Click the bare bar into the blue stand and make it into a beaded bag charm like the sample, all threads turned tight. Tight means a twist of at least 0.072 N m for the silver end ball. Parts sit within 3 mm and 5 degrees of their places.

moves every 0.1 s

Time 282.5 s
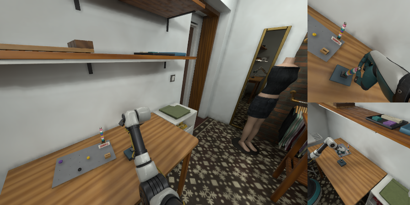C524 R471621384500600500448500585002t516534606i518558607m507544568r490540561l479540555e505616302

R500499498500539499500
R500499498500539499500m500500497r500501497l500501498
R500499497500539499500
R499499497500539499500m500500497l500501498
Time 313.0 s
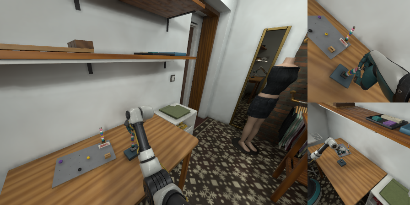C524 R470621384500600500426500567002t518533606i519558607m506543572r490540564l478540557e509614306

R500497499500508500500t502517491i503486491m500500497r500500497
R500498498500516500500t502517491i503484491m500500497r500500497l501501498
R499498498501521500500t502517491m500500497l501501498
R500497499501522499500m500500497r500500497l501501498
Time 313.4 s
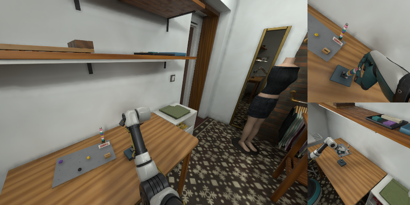C524 R470620384500600500443500582001t517534606i519557607m507543568r490540561l479540555e506615303

R500498499500522499500t502513493i502488494m500500497r500501497l500500498
R500498499500521500500t503511494i502490495m500500497l500500498
R501498499500514500500t503508496i501493497m500500497r500501497l500500498
Rt504510495i500491495m500500497l500501498
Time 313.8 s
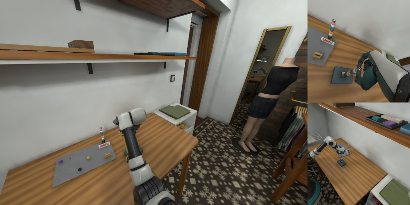C524 R471620384500600500463500593001t516534606i521557607m507543565r490541557l479541552e502616300

R500498499t504512494i499489494m500501498r500501498
Rt504514492i501488492
Rt503516491i503487492m500501499r499502499
R500498499i503486491
Rt503516491
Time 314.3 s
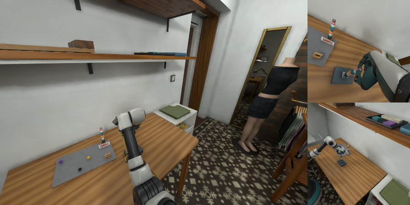C524 R470620384500600500464500593001t517535606i519557607m506545562r490543556l478542551e502615300

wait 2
Rt502512494i501490494
Rt500503499i500497499
Rt500499500i500501500
R501498499t500496500i500503500
Rt500495500i500504500
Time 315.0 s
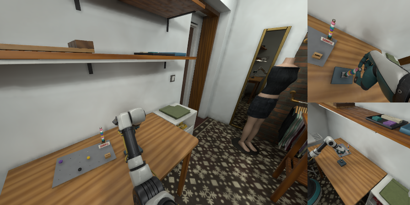C524 R471620384500600500464500593005t517532606i518559607m506545562r490543556l478542551e502615300

hold
Rt500498500i500502500
Rt501500500i500503500m500499505r500498504l500499502
Rm500499506r500499503l501498505
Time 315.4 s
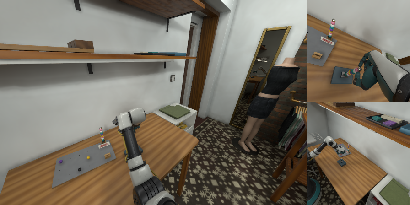C524 R470620384500600500464500593009t517529606i518563607m507544565r490541558l478541552e501615300

Ri499502500m500500506r500498507l500499504
Rm500500506r500499504
Rm500500506l500500502
Rr500500502
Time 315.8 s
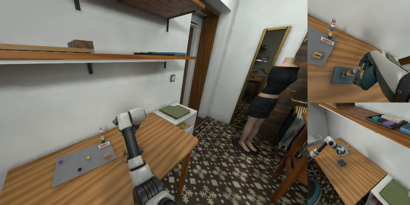C524 R470620384500600500463500593009t518529606i518564607m507543573r490540562l478540556e501615300

hold
Rr500500502l500500502
Rr500500502
R499498498r500500502
Rl501500501
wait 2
R500498500500499500500l500499501
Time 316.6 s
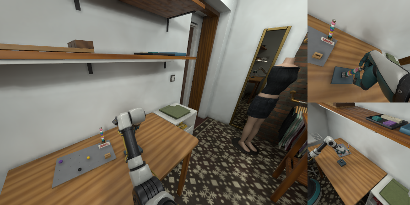C524 R470620384500600500463500593010t518529606i518564607m507544574r490540566l479540559e501615300

R501498501500496500500
R501498501500486500500
R501499499500476500500
R500498499501470500500
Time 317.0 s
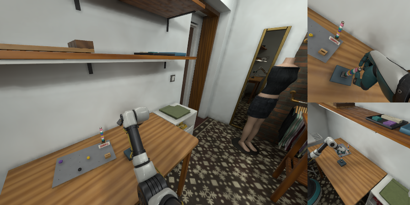C524 R471621385500600500442501582010t518529606i518564607m507544574r490540566l478539560e505615302

R500498499501471500500
R499497499500481501500
hold
R499498498500499500500
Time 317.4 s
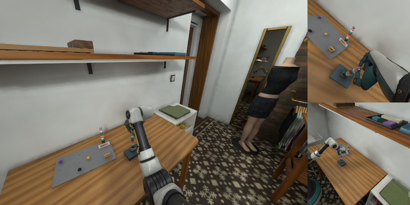C524 R470620385500600500425500567010t518529606i518564607m507544574r490540566l478539560e509614306

hold
hold
hold
Rt500505500i501496500
hold
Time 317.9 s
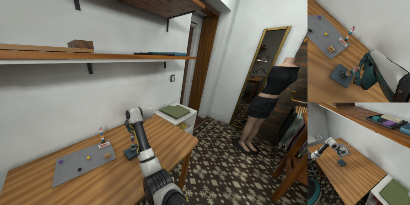C524 R470620385500600500426500567007t518531606i518562607m507544574r490540566l478539560e509614306

Ri501496500
Rt500498500i500496501
Ri500496501
Rt500499500i499500500
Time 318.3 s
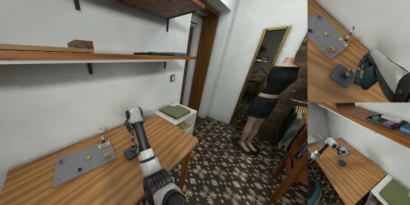C524 R470620385500600500426500567006t518530607i518558609m507544574r490540566l478539560e509614306

Rt501507497i501495496m500500499r500500499l501500499
Rt501514493i502489492m500500497r500500497l501500497
Rt502518490i503484490
Ri503486491m500500497r500500497l501500497
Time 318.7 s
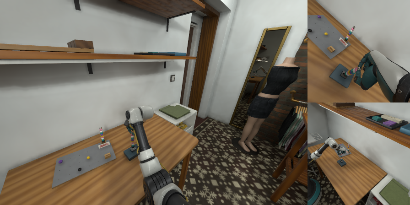C524 R470621385500600500426500567002t518534605i519557606m507544571r490540563l479539557e509614306

R500498499500504500500t502517491i503484491m500500497r500500497l501501497
R500498499500513500500m500500497
R499498498500520500500m500500497r500500497l500500498
R500498498500522500500m500500497r500501497l500500498
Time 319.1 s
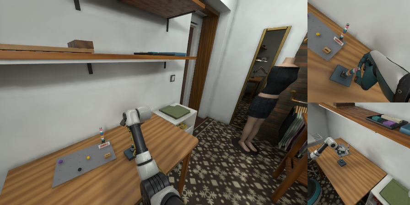C524 R471620385500600500440500580001t516534606i520557607m507544567r490540560l479539554e507615304

R500498499500522500500
R500498499500522499500m500500497r500501498l500501498
R500498499501517499500
R501498499501509500500t505517490m500501498r500501498
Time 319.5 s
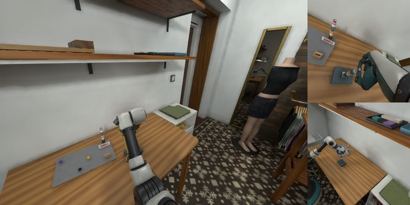C524 R471620384500600500463500593001t515534606i520556607m507544564r490541558l479540552e502615300

R501498500
Rm500501499l500501499
Rt506517490i502485491r499501499
R500498499500501499500
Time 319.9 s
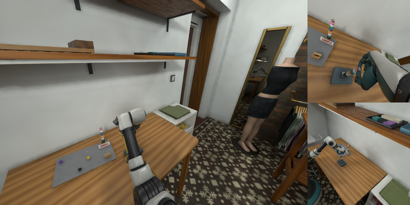C524 R471620385500600500464500593002t516534606i519557607m507545563r490542556l478541551e502616300

R500498499500507500500
R500498499500512500500
R500498499500509500500
hold
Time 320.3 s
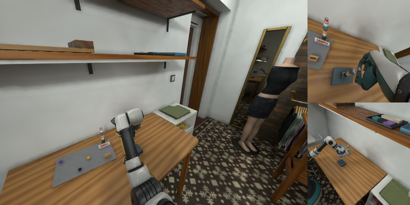C524 R471620385500600500475500597002t515534606i519556607m507545563r489542556l478541551e500615299

R500498499500501500500
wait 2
Rt504509495i501492496
Rt501500500i500499500
Rt500498500i500502500
R500498499t500495501i500503500
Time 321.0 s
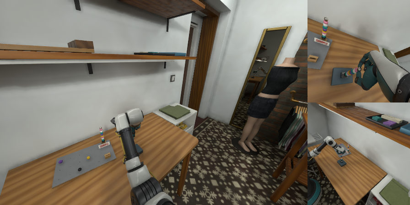C524 R471620385500600500475500597004t514532607i519559608m507545563r489542556l478541551e500615299

Rt500495500i500504500
Ri500503500
Rt501500499i499503500m500499503r500499502l500499501
Rt502501499i499502500m500500506r500499504l500499503
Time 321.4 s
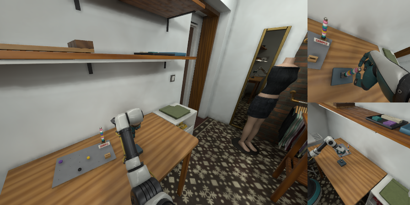C524 R471620385500600500475500597010t515529607i519563607m507544565r490542557l478541552e500615299

Ri499502500m500500506l501497504
Rt502501500m500500506r500499506l501499505
Rm500499505
Rt501500500m500499504r500499505l500500503
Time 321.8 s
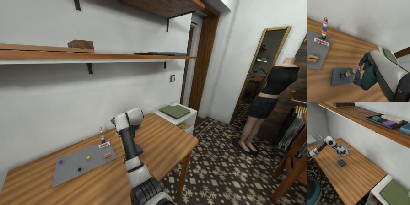C524 R471620384500600500475500597009t517530606i518564608m507544572r490540563l478539557e500615299

Rr500500502
Rt500494500i499506500r500500502l500500502
Rt499491501i498510500
Rt499491501l501500501
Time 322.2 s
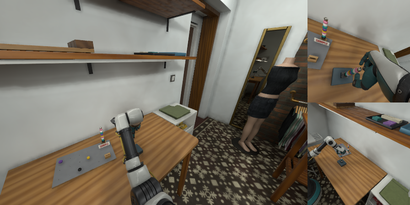C524 R471620384500600500475500597019t517523607i517571608m507543574r490540566l478539559e500615299

Rt499495500
hold
hold
R500497499
R500491499
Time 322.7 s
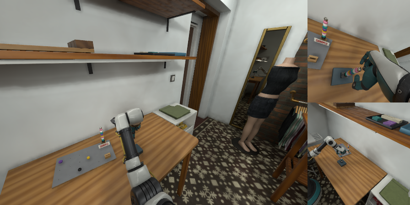C524 R471620385500600500475500597024t516520606i516574608m507543574r490540566l479539559e500615299

R500483497
R501471491
R503463482
R505463471
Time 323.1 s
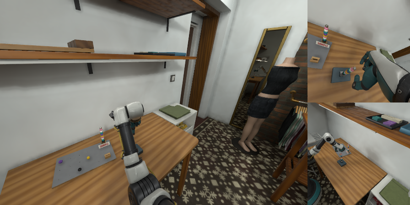C524 R472608380500600501475499597024t516520606i516574608m507544574r490540566l479539559e498612300

R505471465
R504484475
R501494489
hold
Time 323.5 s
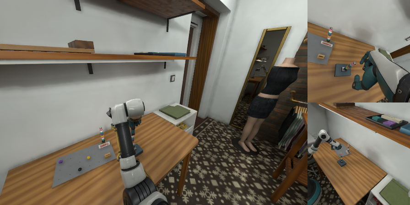C524 R474603372500600500475499597024t516520606i516574608m507544574r490540566l479539559e494612297

hold
hold
hold
hold
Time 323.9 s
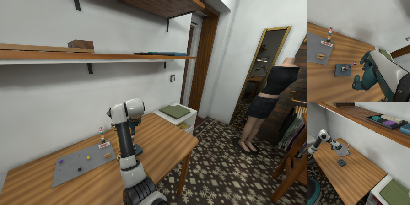C524 R474603372500600500475500597024t516520606i516574608m507544574r490540566l479539559e494612297

hold
hold
hold
hold
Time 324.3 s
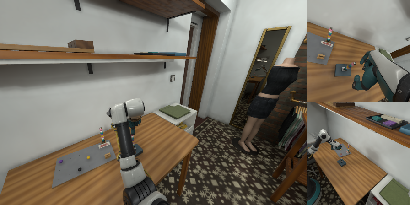C524 R473603372500600500475500597024t516520606i516574608m507544574r490540566l479539559e494612297

R500498499
done
